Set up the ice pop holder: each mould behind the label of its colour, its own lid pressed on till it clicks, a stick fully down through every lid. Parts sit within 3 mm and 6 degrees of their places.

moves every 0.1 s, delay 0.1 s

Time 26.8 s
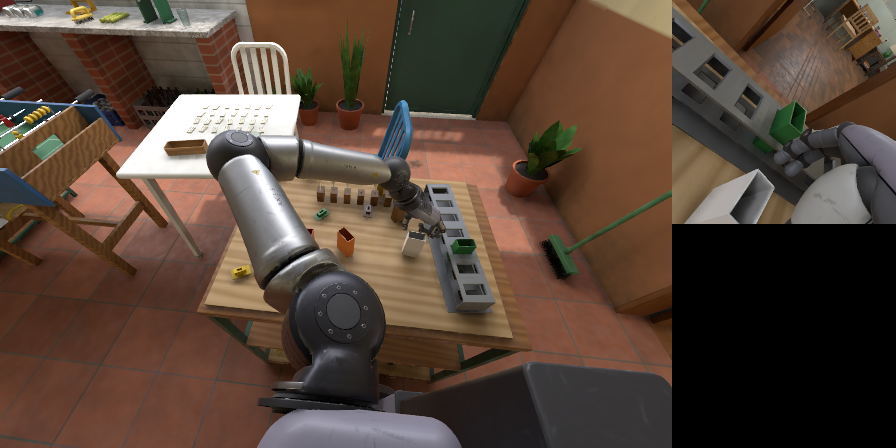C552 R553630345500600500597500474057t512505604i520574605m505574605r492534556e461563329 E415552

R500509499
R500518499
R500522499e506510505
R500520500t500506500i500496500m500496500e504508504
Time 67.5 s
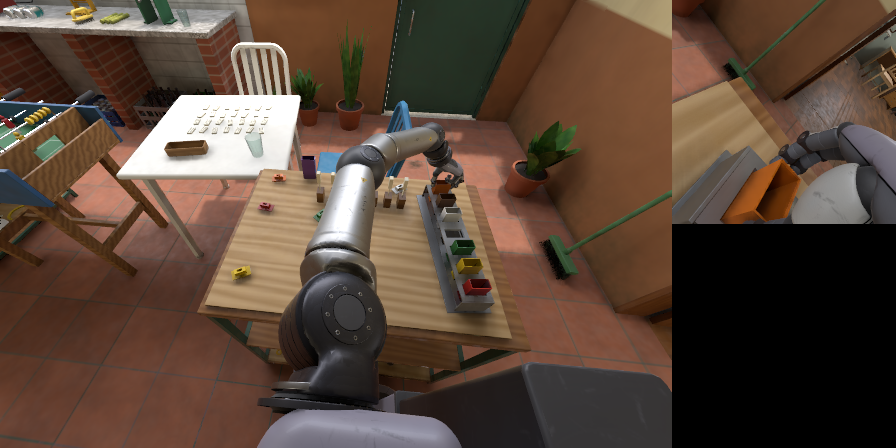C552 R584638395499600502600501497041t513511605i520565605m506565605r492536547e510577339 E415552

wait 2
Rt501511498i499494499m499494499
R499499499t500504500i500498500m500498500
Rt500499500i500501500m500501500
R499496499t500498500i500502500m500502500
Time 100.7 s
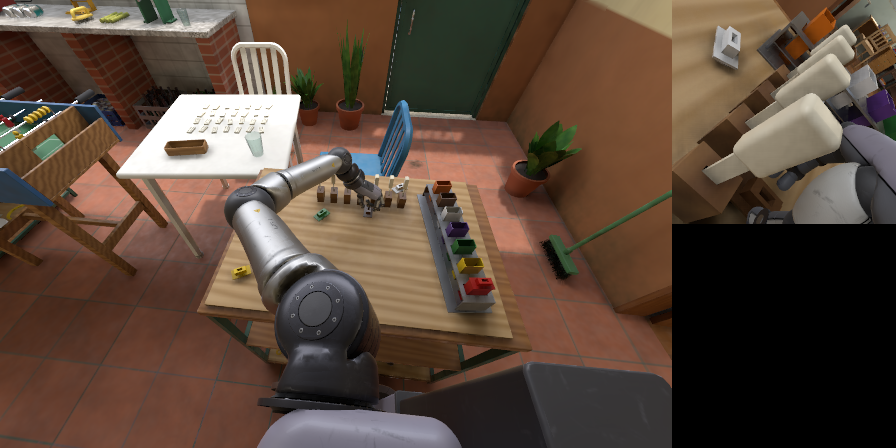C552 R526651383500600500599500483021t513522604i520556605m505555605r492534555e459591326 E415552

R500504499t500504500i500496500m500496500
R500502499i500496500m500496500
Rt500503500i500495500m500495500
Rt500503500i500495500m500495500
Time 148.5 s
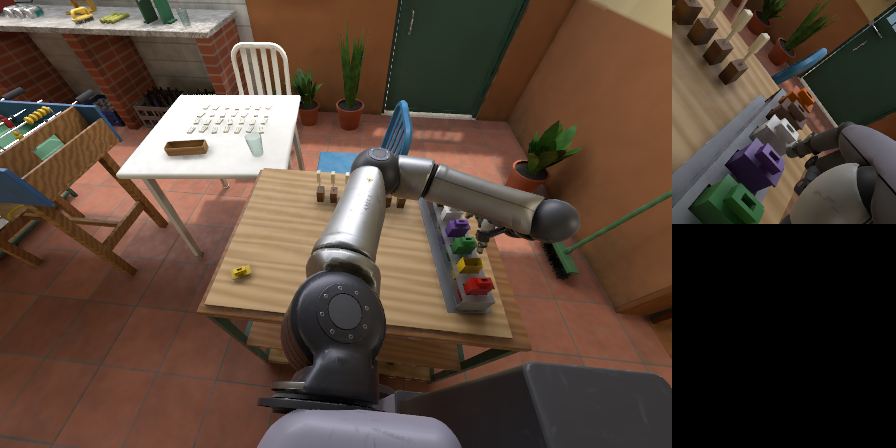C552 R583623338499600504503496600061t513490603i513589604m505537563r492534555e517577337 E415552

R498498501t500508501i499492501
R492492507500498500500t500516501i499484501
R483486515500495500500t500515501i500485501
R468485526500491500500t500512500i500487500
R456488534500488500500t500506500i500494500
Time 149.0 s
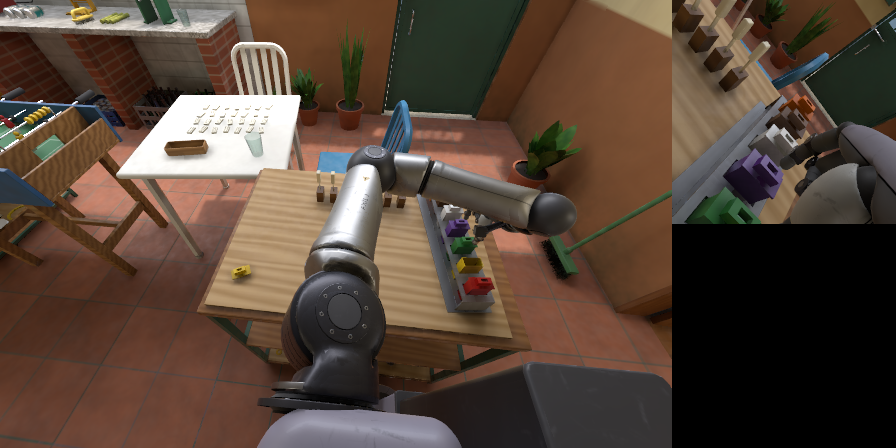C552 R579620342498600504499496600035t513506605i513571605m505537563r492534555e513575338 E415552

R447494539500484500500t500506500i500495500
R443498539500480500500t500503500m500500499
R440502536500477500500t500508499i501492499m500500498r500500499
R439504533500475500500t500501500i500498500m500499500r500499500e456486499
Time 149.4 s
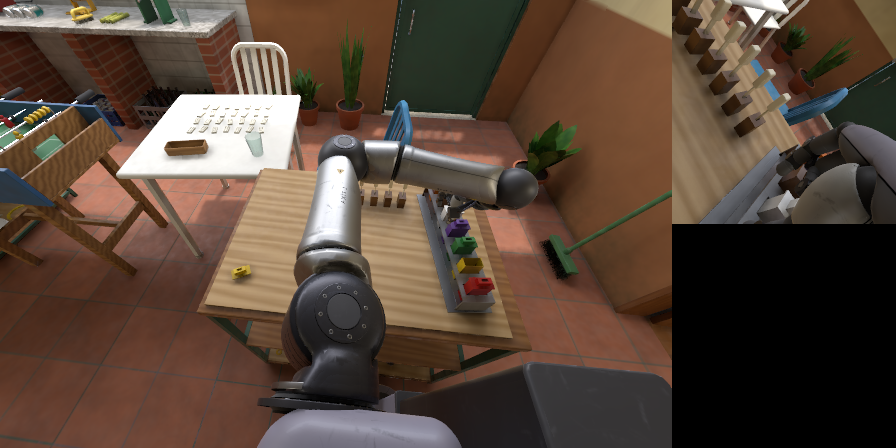C552 R563619354498600503480496598026t513512604i513565605m505537562r492534555e499571340 E415552

R437506529500474499500t500507499i500493499m500500499r500500499e457483496
R436507525500474499500t499498500i499503500m500500501r500500501e458483494
R434507521500474500500e458486492
R433507517499474500500i500505501
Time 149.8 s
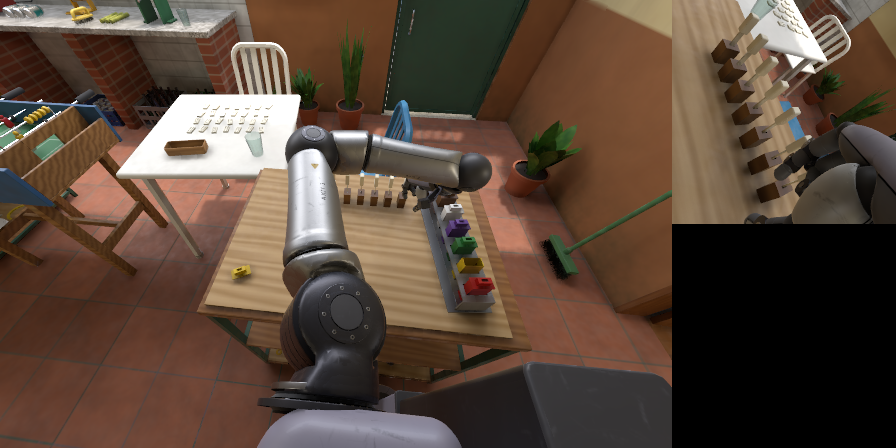C552 R543622363498600502454497588024t513514604i512564605m505537562r492534555e486566338 E415552

R433508513499474500500t500499500
R432508508499474500500
R431508503500474500500
R431508499500474500500
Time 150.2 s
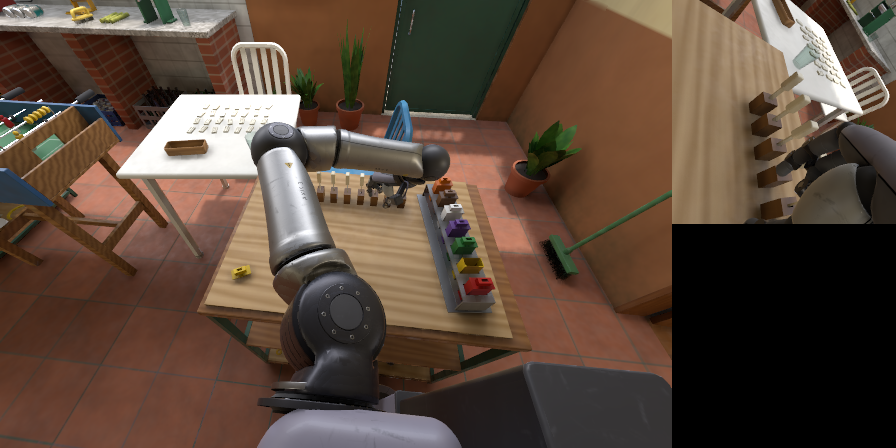C552 R522625367498600501431498572026t512513604i513566606m505537563r492534556e473563334 E415552

R431509494500474500500
R432508491500474500500
R433508487500474499500e460496474
R433508483500474499500e461497472
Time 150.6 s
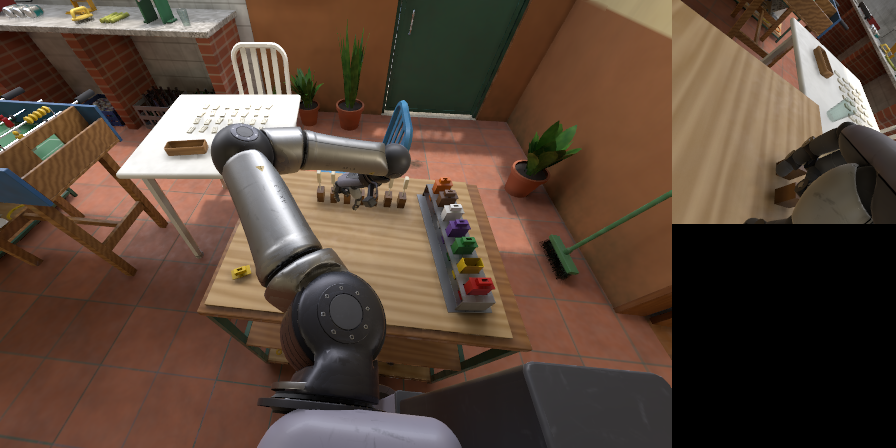C552 R501627365498600500414498550026t512513604i513566606m505537563r492534556e460561328 E415552

R434508479500474499500e463498470
R435507476500474500500e463498467
R437507474500474500500
R438507471500474500500
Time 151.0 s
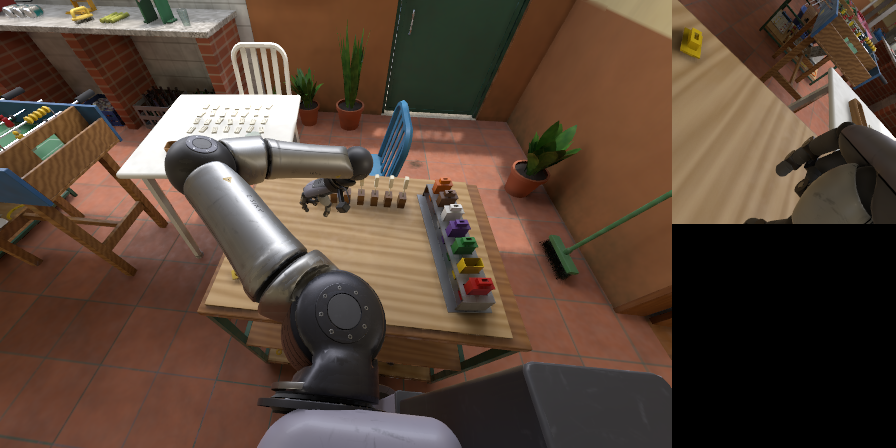C552 R481630358499600500403499524026t512513604i513566606m505537563r492534556e448560317 E415552

R439508469500474500500
R440509467500474500500e471500459
R441509465500474500500e473500457
R442511463500474500500e475503456
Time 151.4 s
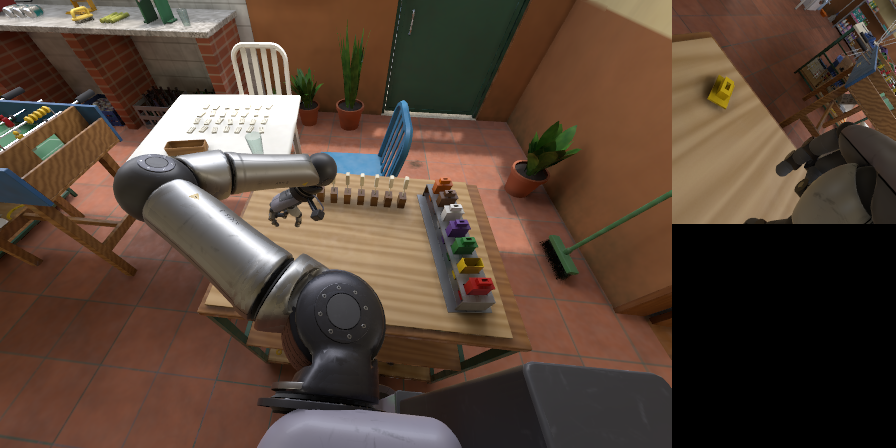C552 R462633349500600500400500497026t512513604i513566606m505537563r492534556e439559305 E415552

R443512461500476500500e478502455
R444514459500479500500e481504455
R447517460500482500500
R453521463500485500500
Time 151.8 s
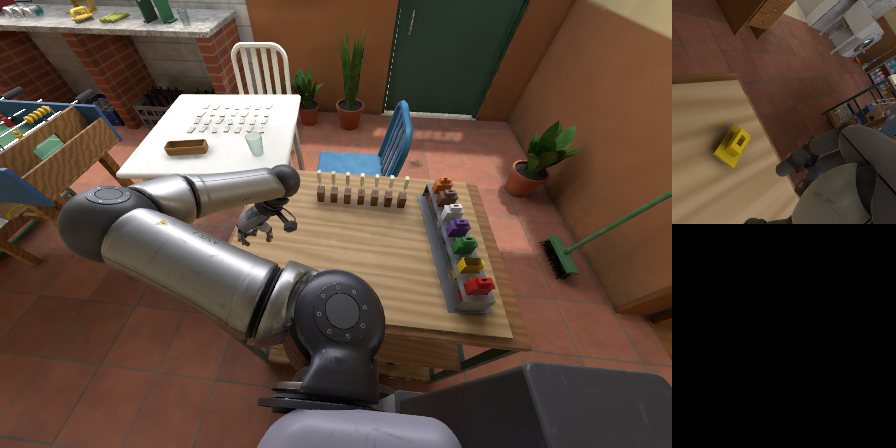C552 R445637337500600500404500473026t512513604i513566606m505537563r492534556e433560291 E415552

R464523471500489500500
R476523479500492500500
R487517488
hold
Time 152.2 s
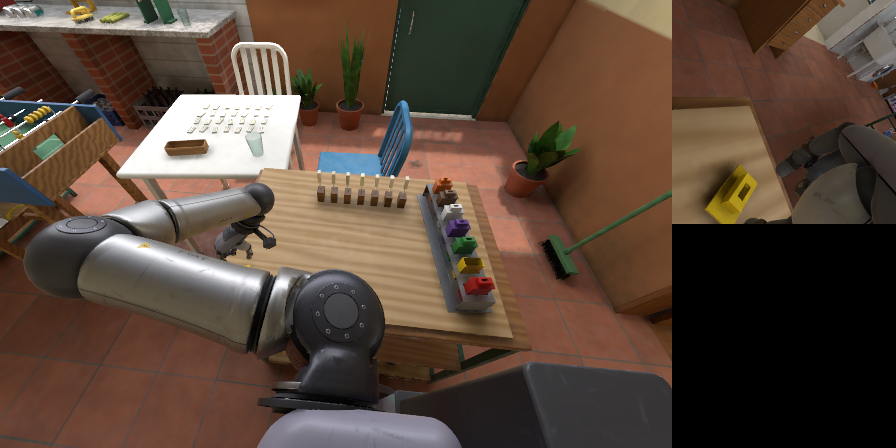C552 R435644330500600500407500463026t512513604i513566606m505537563r492534556e430562284 E415552

hold
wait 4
R501500499
R502500499
hold
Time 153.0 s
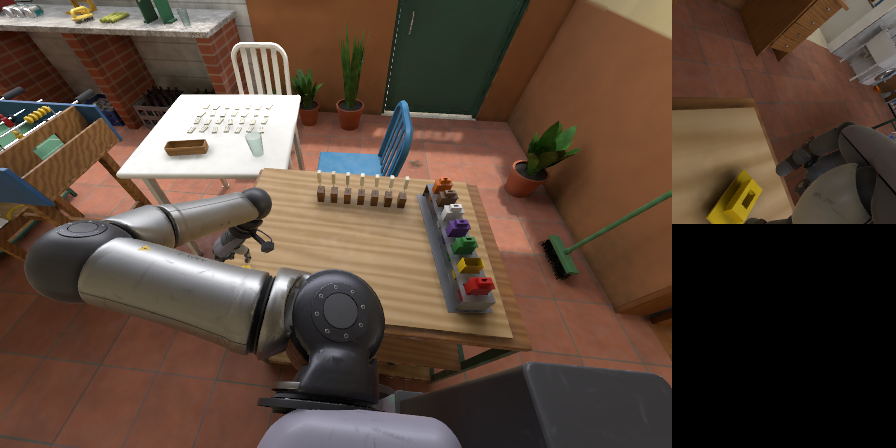C552 R435645329500600500407500462026t512513604i513566606m505537563r492534556e430563284 E415552

hold
hold
hold
R500506499
R500513498
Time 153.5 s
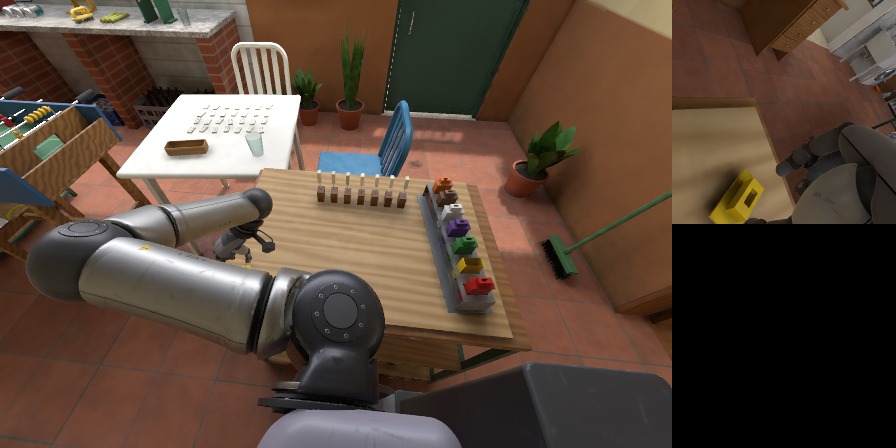C552 R435646329500600500407500462026t512513604i513566606m505537563r492534556e430563284 E415552

R500518498e499514504
R500518499t500504501i500496500
R500514499t500512501i500488500
R500509499t500509500i500490500
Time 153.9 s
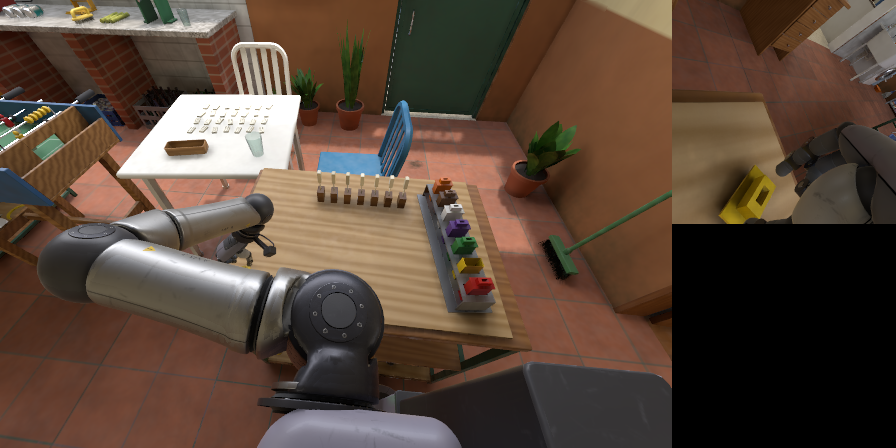C552 R435651329500600500407500462023t512515605i513564606m505537563r492534556e430567285 E415552

R501505499i500494499m500500499r500500499
Rt501509497i501490497m500500497r500500497
Rt502514496i502486496
Ri502487497m500500497r500500498
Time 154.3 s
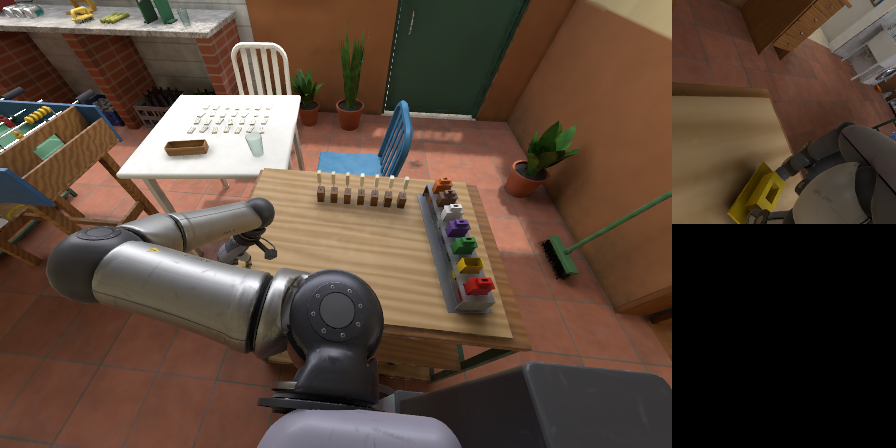C552 R435653329500600500407500462015t512520604i513558605m505537561r492534554e430568286 E415552

Rt501513497m500500497r500500498
R501498500t501512497r500500498
R503489502500502500500m500500497r500500498
R506478507500505500500
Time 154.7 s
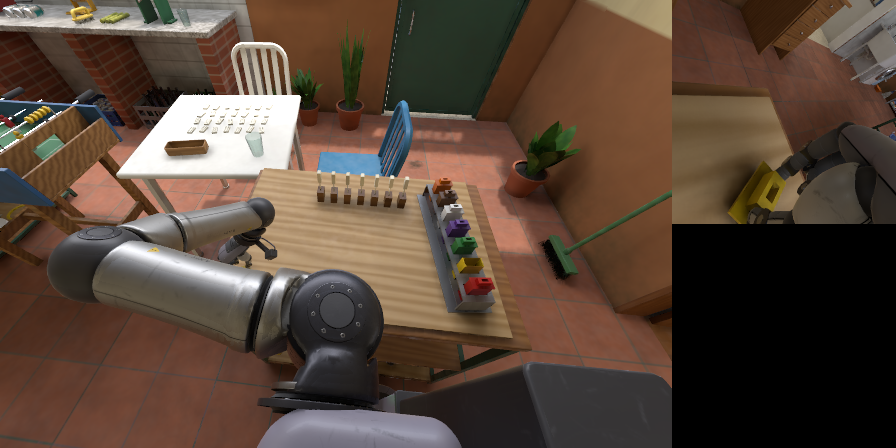C552 R435652329500600500407500463014t513521604i513558605m505537557r492534551e430567286 E415552

R514468517500511500500m500500498r500500498
R522464526500517500500m500500498r500500498e506482513
R527466531500521500500
R528471531500524500500m500501498r500501498
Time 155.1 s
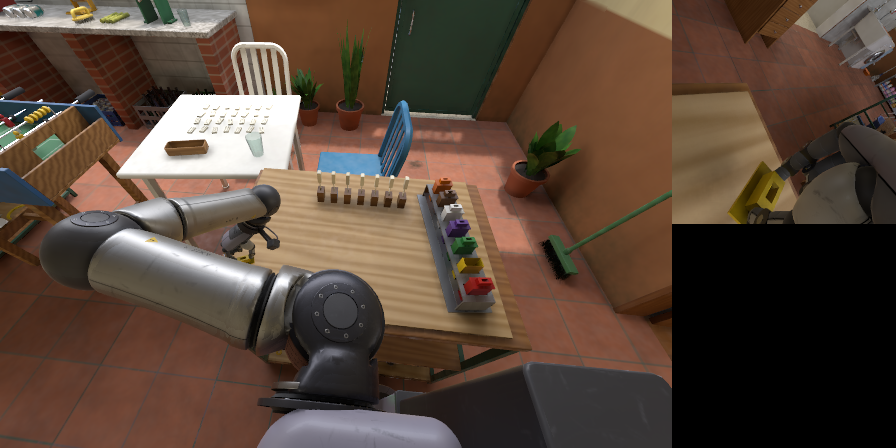C552 R440642336500600500403500477014t513521604i513558605m505537554r492534549e432562289 E415552

R528475529500525500500
R528477528500526500500
R529478527500526500500
R529479527501526500500r500501499e509490515
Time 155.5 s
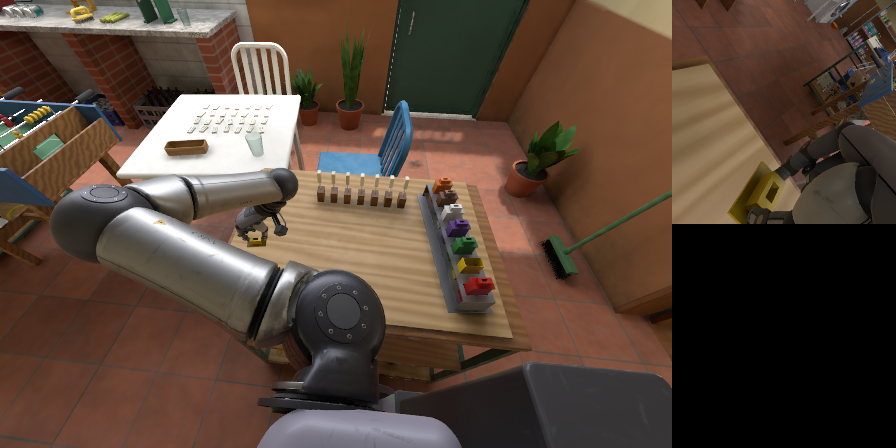C552 R449635345500600500400500504015t513521604i513558605m505538553r492535547e435557295 E415552

R530480526501526500500e508492514
R530480525500526500500e508492513
R531480524500526500500e509492514
R532480524500526500500e509492513
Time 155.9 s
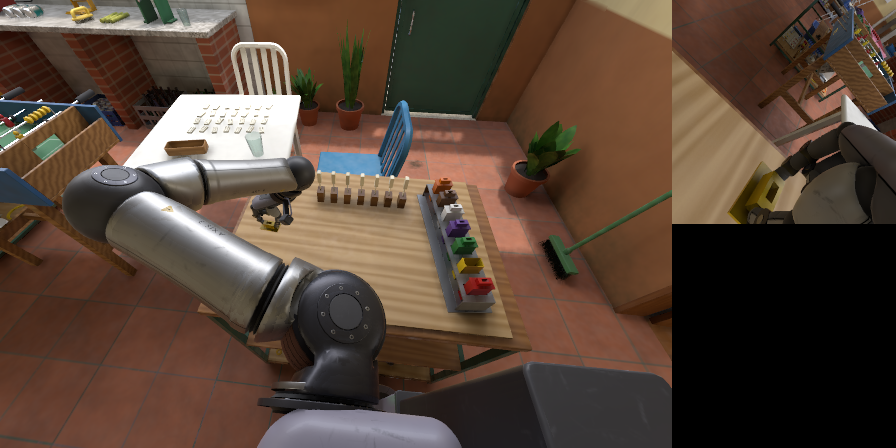C552 R458629353500600500405500531015t513521604i513558605m505538553r492536547e437554299 E415552

R533480523500526500500e509493513
R533480522500526500500
R534480521501526500500
R534480519501526500500
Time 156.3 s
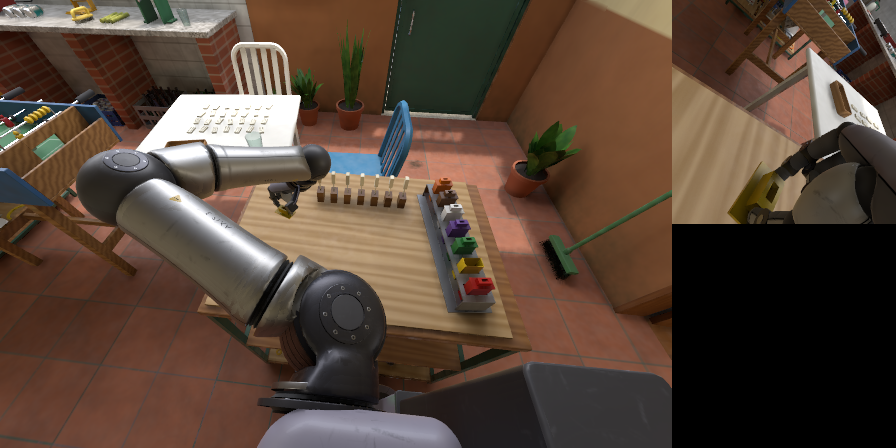C552 R468623361500600500417500556015t513521604i513558605m505538553r492536547e440552303 E415552

R535480518501526500500
R536480517500526500500
R537480516500526500500
R537480515500526500500e507499510
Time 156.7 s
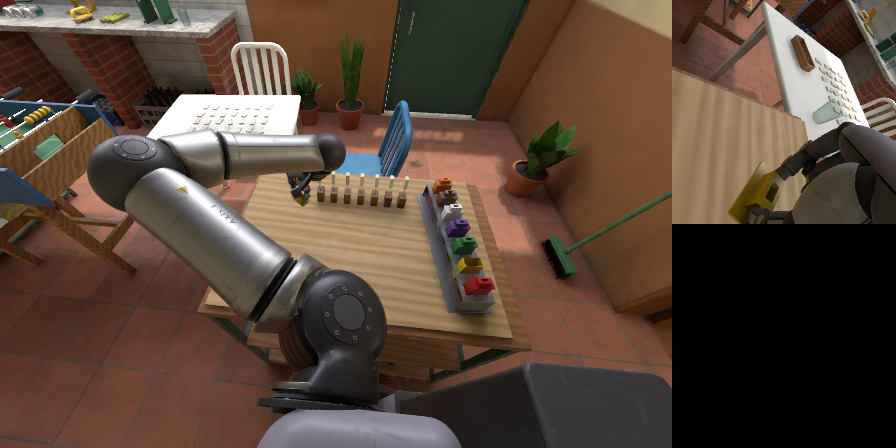C552 R479617367499600500436500577015t513521604i513558605m505538553r492536547e443550306 E415552

R538481514500526500500
R539482512500526499500
R539483511500526499500
R541484510501525500500
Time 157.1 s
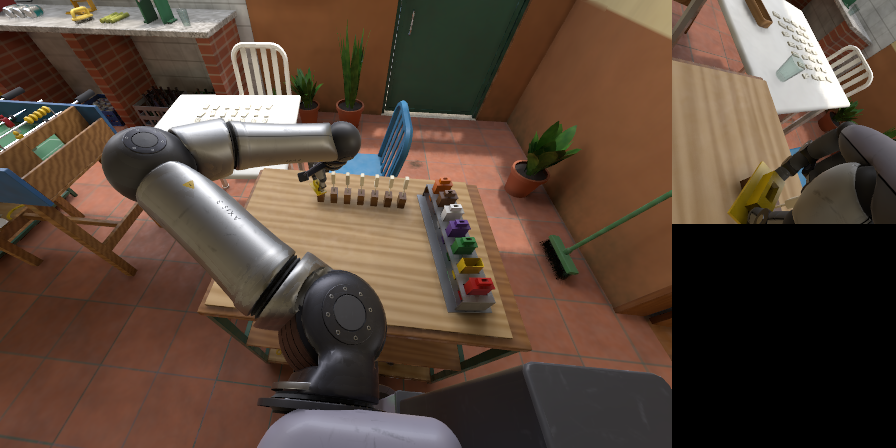C552 R491612371500600500460500592015t513521604i513558605m505538553r492536547e445550309 E415552

R544485509501523500500
R547489508501521500500e516503520
R542497506500517500500
R533506503500514500500
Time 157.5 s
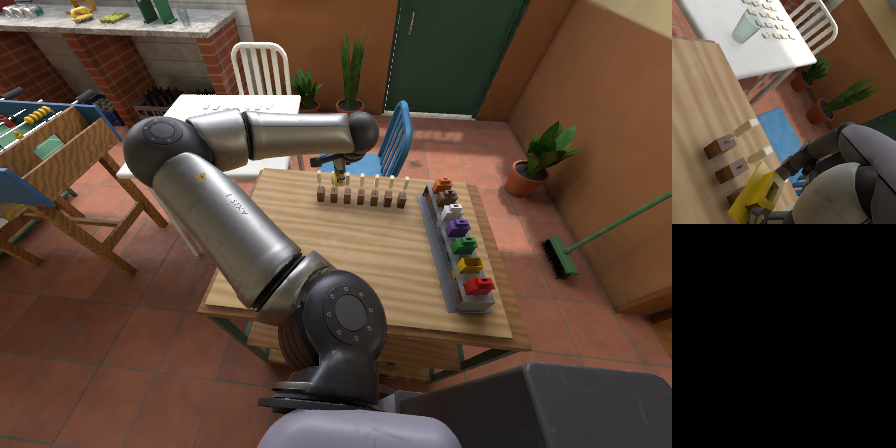C552 R505608374499600500483500598015t513521604i513558605m505538553r492536547e450550315 E415552

R520507501
R510505500
hold
hold
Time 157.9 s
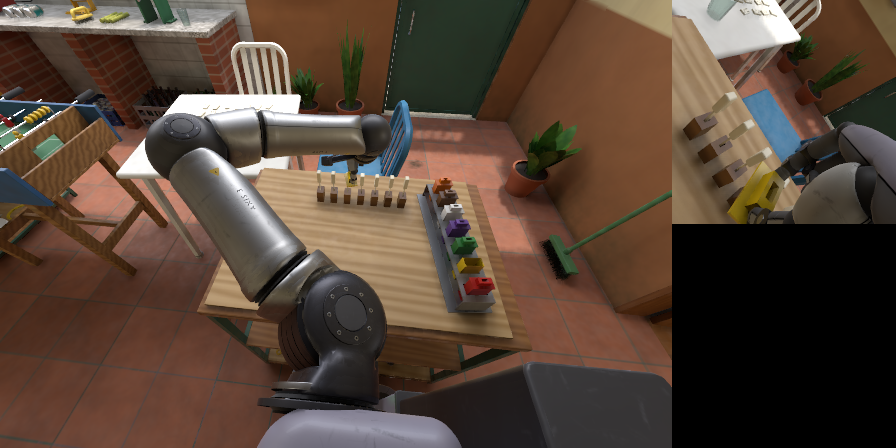C552 R510610374499600500490500599015t513521604i513558605m505538553r492536547e452550317 E415552

hold
R508493496500504499500
R518487493500508499500
R532486488500514500500
R541489484500518500500
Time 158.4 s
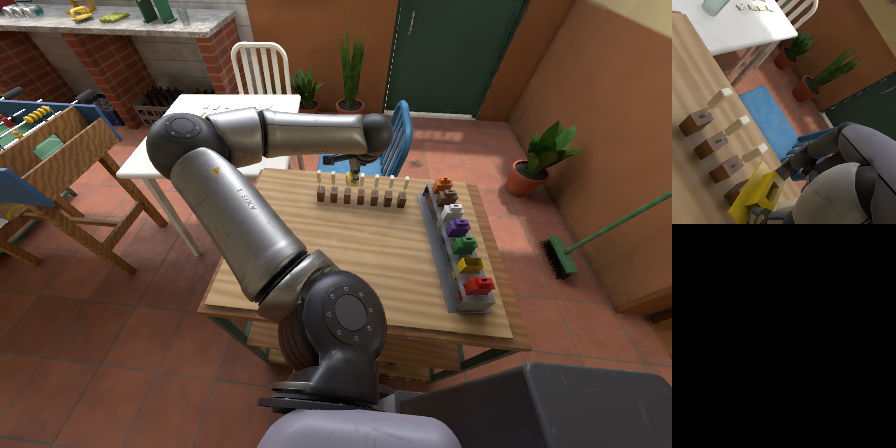C552 R513608373500600500495500600015t513521604i513558605m505538553r492536547e453550318 E415552

R545495482500522500500
R544499481500524500500e512506513
R542502480501525500500
R541503480501525499500
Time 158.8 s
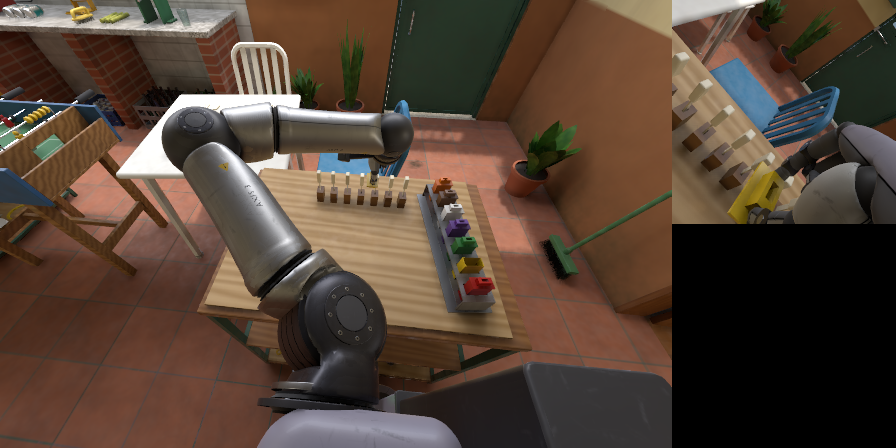C552 R526606368500600500517500598015t513521604i513558605m505538553r492536547e457551322 E415552

R540504479500525499500
R539505478500526499500
R538505477500526500500
R537506476500526500500
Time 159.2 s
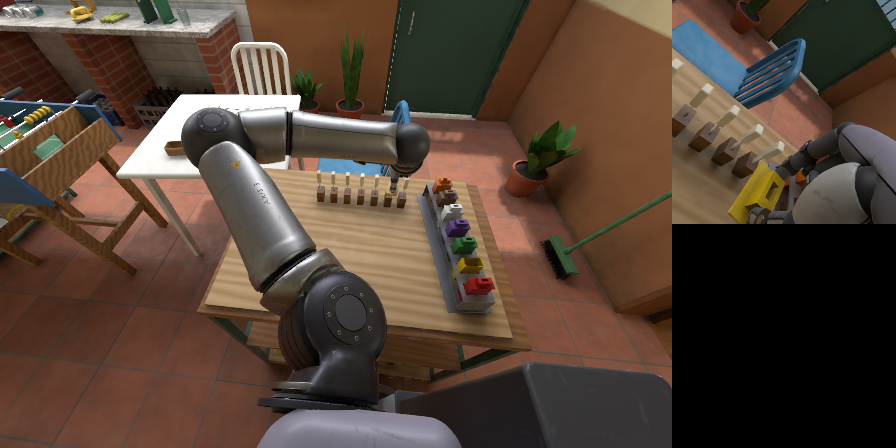C552 R539608362500600501543499590015t513521604i513558605m505538553r492536547e460553325 E415552

R537506476500525500500
R536507475500525500500
R536507474500525499500
R535507473500526499500
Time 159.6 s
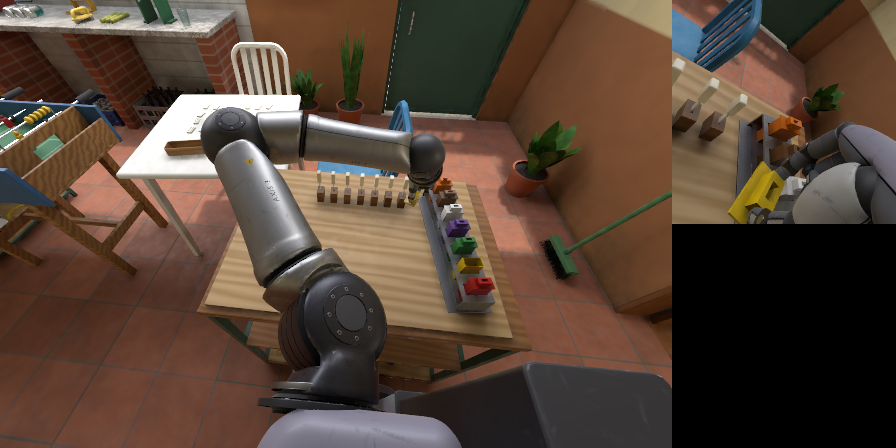C552 R551610355500600501566500575015t513521604i513558605m505538553r492536547e465555329 E415552

R534507473500526499500
R533507472500525499500
R533508471500525500500
R532509470500525500500
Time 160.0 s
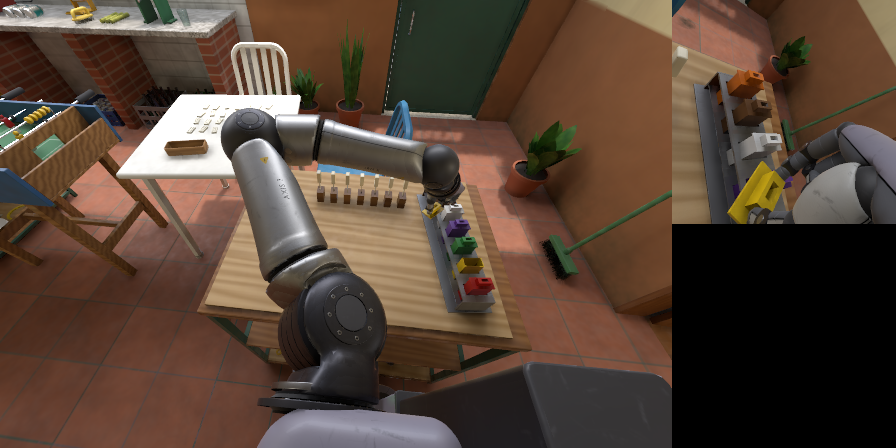C552 R561613347501600501584499554015t513521604i513558605m505538553r492536547e471557332 E415552

R532509470500526500500
R530510469500526499500
R529511469500525499500
R528514468500525499500
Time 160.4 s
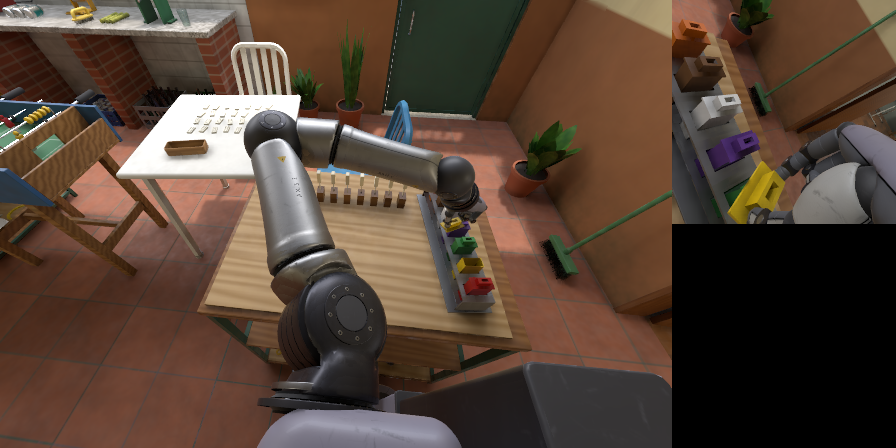C552 R571616338501600500596499529015t513521604i513558605m505538553r492536547e478560336 E415552

R528518467500522500500
R527522467500520500500
R522525473500515500500
R514524482500511500500
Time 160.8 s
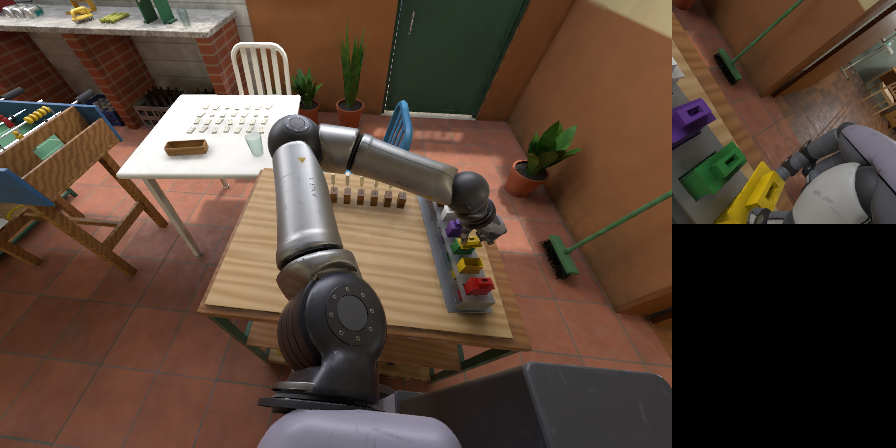C552 R580622328501600500600499506015t513521604i513558605m505538553r492536547e487563338 E415552

R507517490
hold
R500504498500501499500
R499501499
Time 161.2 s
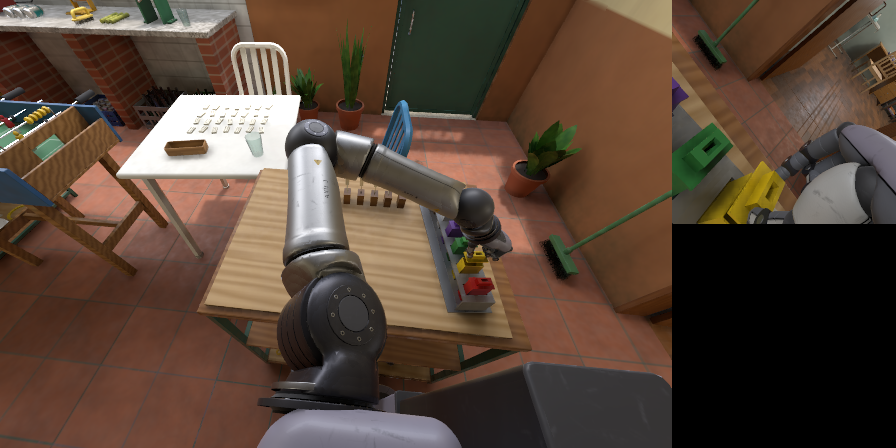C552 R583627325501600500600499498015t513521604i513558605m505538553r492536547e489565339 E415552

hold
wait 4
R498499499
hold
hold
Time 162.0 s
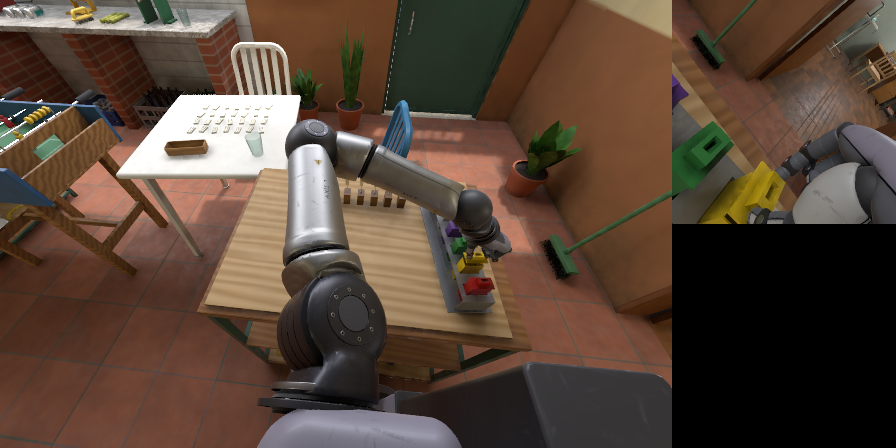C552 R583628325501600500600499498015t513521604i513558605m505538553r492536547e489565339 E415552

hold
hold
R499501498501501500500
R499502497
R498505497501501499500
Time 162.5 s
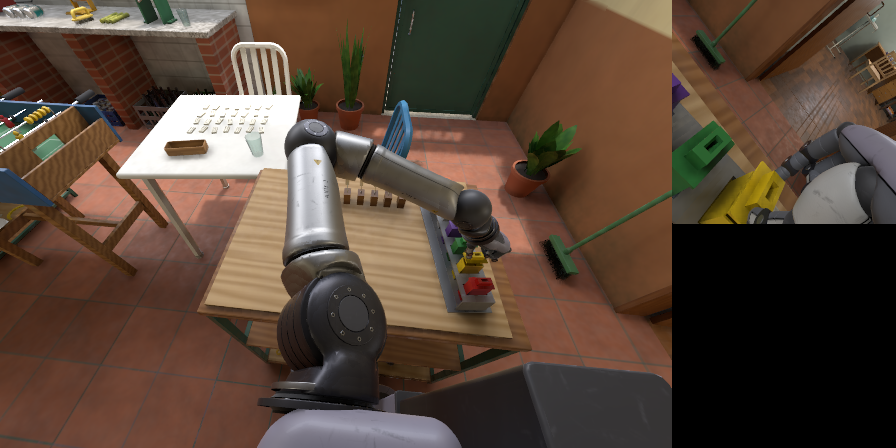C552 R583628324501600501600499498015t513521604i513558605m505538553r492536547e489565339 E415552

R499506498
R499507499
R499507499
R499507499
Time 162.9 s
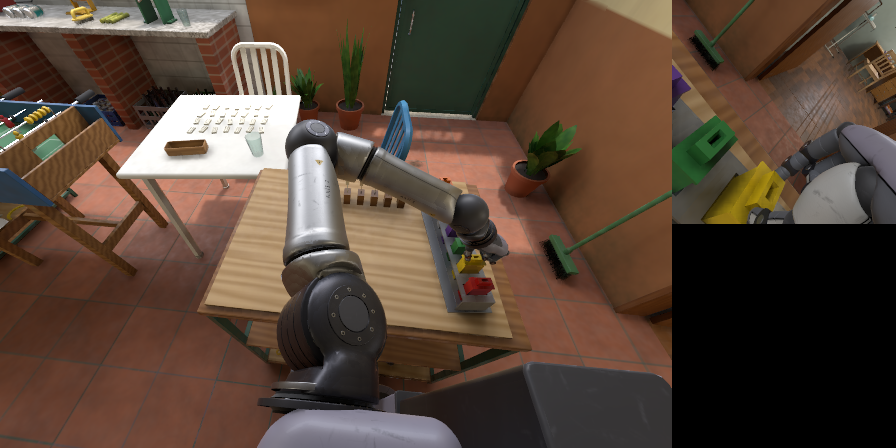C552 R583630324502600501600498497015t513521604i513558605m505538553r492536547e490565339 E415552

R499507499
R499507499
R499507499
R498507500
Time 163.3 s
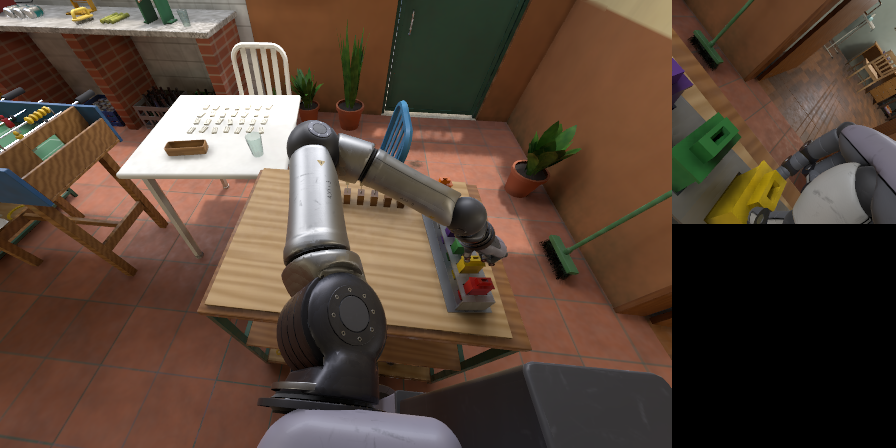C552 R583631324503600501600497497014t513521604i513558605m505538553r492536547e490565339 E415552

R498506500500500501500
R498503500
R498500500
R498499500
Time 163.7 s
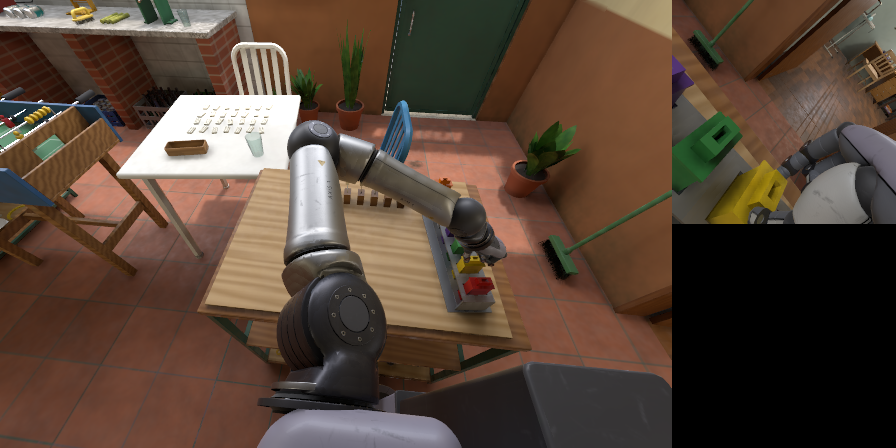C552 R583632324502600501600498497014t512521604i513559606m505538553r492536547e490565339 E415552

Rt501510498i501486496
hold
hold
R499499499t501508499i502490498
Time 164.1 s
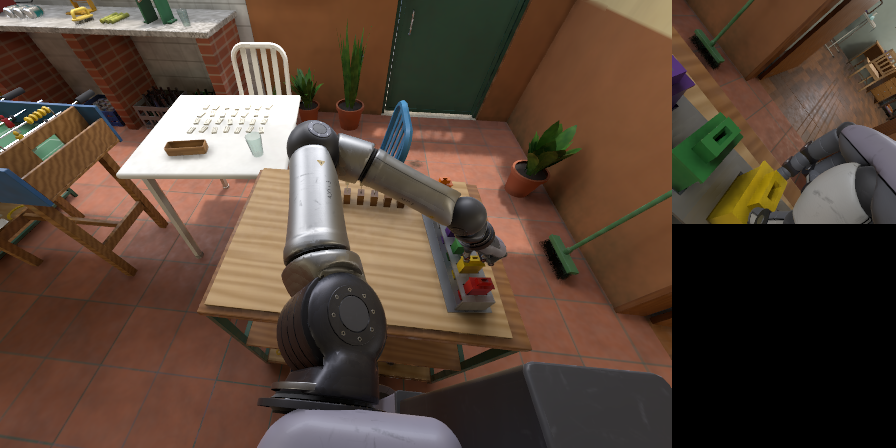C552 R583631324502600501600498497015t512521604i512558605m505538553r492536547e490565339 E415552

Rt501503500i501497500
R499499499t500499500i500501500
R499497499t500498500i500502500
R498486501500498500500t500497500i500503500
R496475506500495500500t500496500i500504500
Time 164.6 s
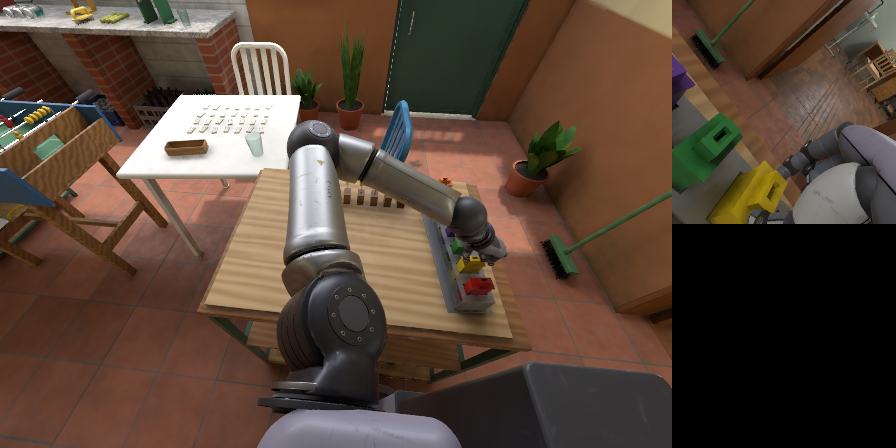C552 R583631324502600501600498497018t512519604i512561606m505538553r492536547e490565339 E415552

R490469519500489500500t500496500i500504500m500499504r500499504
R485470532500483500500t500502500i500498500m500499510r500498509
R482476539500478500500t501508499i501492499m500499508r500498507
R481482541500475500500t500503500i500496500m500500505r500499505
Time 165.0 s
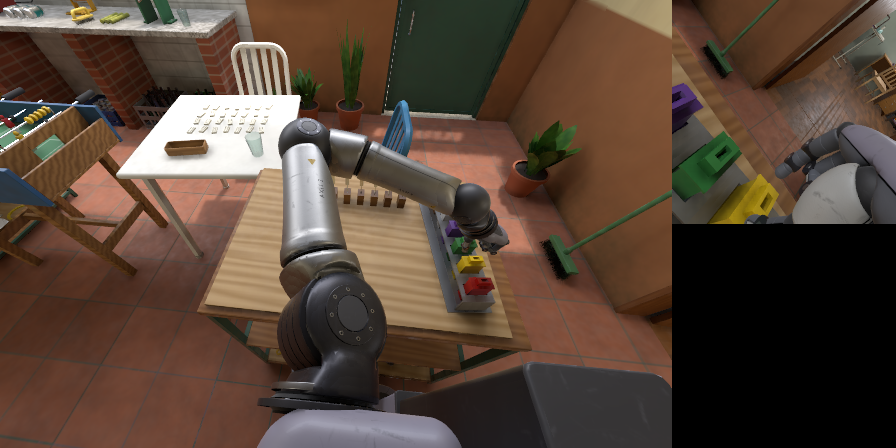C552 R580623331501600501600498509020t512517604i512562606m505536560r492534553e484563338 E415552

R481487540500474500500t500504499i500496499r500500501
R482489540500473500500t500498500i500501500r500500501
R482491539500473500500i500501500
R482492539500473500500
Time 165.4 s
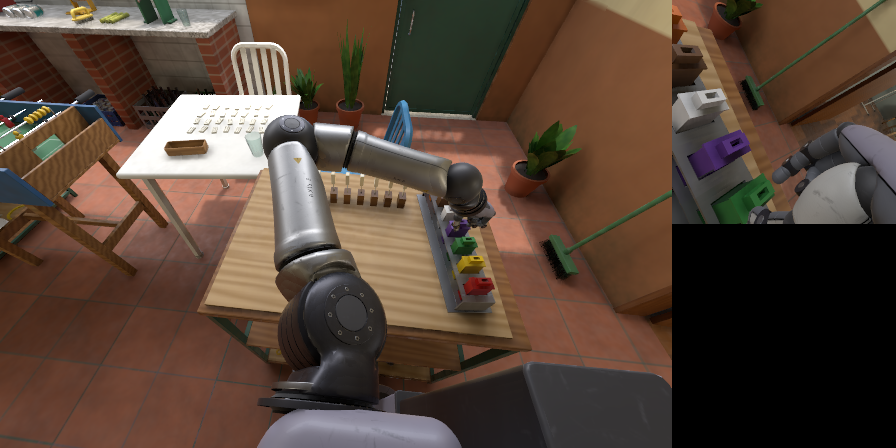C552 R574619343501600501593499536014t513520604i513559605m505536562r492533555e480561337 E415552

R482493539500473500500
R482494539500473500500
R482495540501473500500
R482495540501473501500
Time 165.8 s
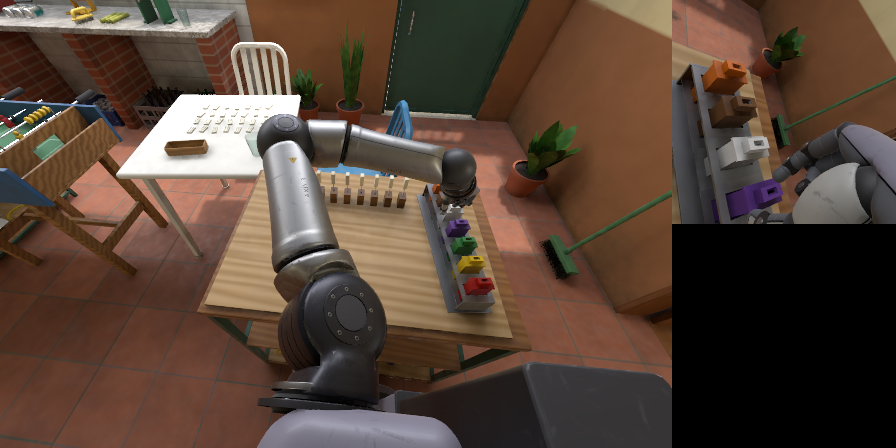C552 R569617356501600501579499562016t513519604i513559605m505536562r492533556e479561336 E415552

R482496540500473501500
R482496539500473500500
R482497539500473500500
R482498539500473500500
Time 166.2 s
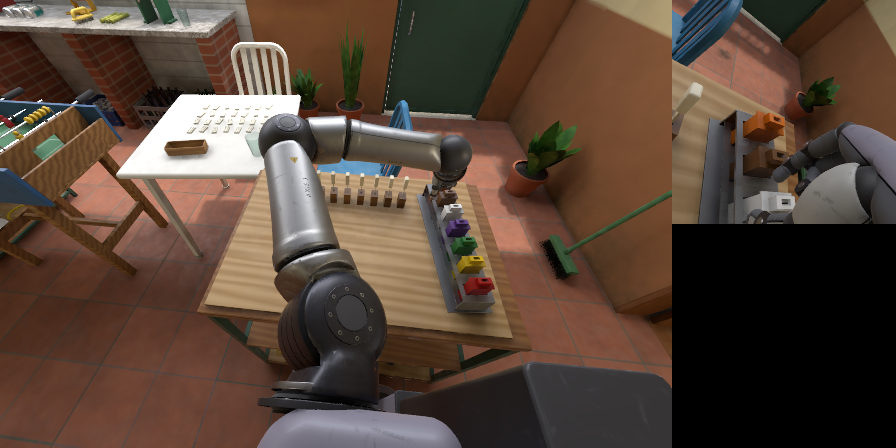C552 R564616369500600501558499582016t513519604i513559605m505536562r492533556e480561336 E415552

R482499540500473500500
R482501540500474500500
R481505541500475500500
R481510541500477500500
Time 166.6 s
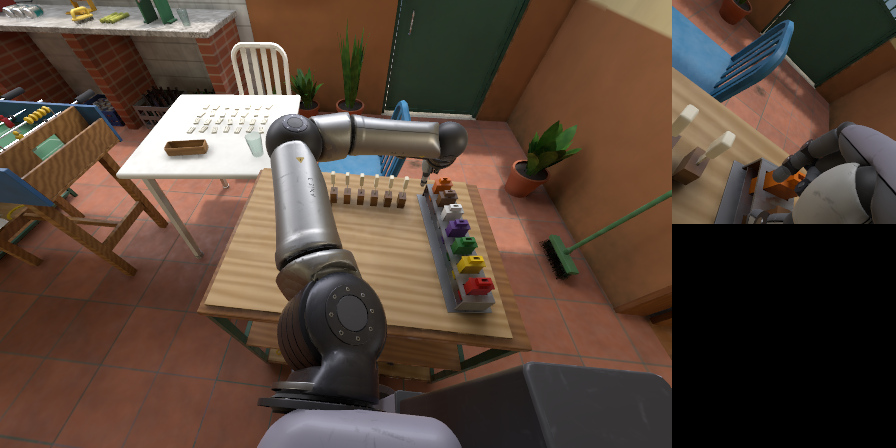C552 R558616381500600500532500595016t513519604i513559605m505536562r492533556e484562337 E415552

R484516534501481500500
R488520524501486500500
R493516513
hold
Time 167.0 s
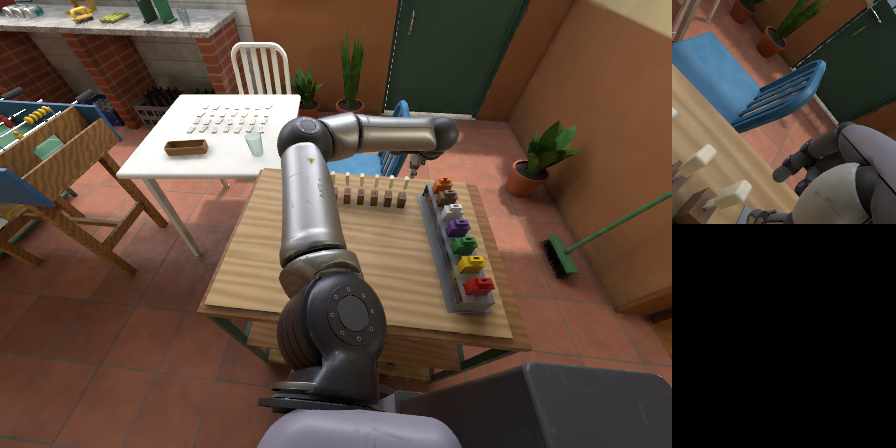C552 R554621391500600500513500599016t513519604i513559605m505536562r492533556e488564338 E415552

hold
hold
hold
R499509499
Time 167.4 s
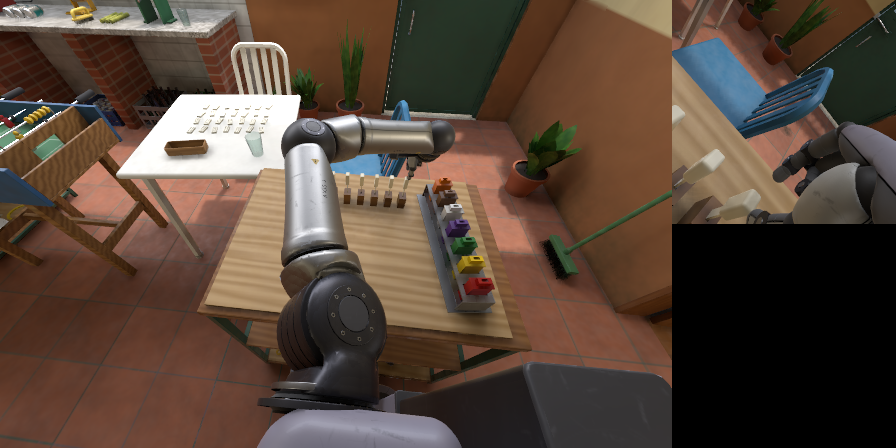C552 R553623393500600500511500599016t513519604i513559605m505536562r492533556e488564339 E415552

R499518499
R499522499
R499520499t500503500i500496500
R499514499t500504500
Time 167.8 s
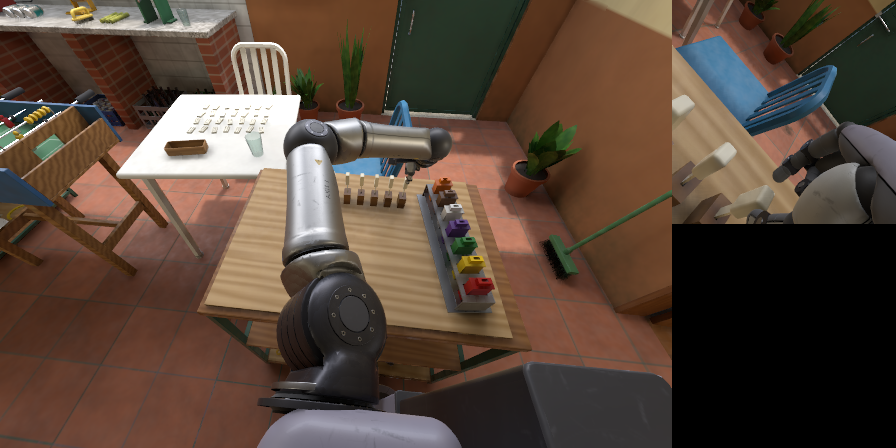C552 R553628393500600501511500599015t513520604i513559605m505536562r492533556e489565339 E415552

R499509499i500495500
Rt500503500i500495500
R499502499t500503500i500495500
Rt500503500i500495500
